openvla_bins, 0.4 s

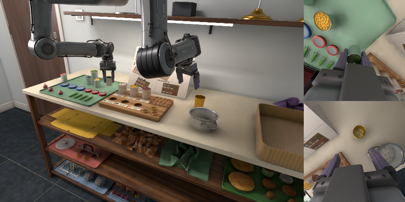R 190 -91 967, 22 75 62, 66 35 -66, 94. L -277 -134 1205, -3 90 44, 100 0 9, 41. Base. Camera 1289, 3 -90 -43

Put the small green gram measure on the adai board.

128 128 128 128 128 128 255 152 138 54 128 128 128 85 128 128 128
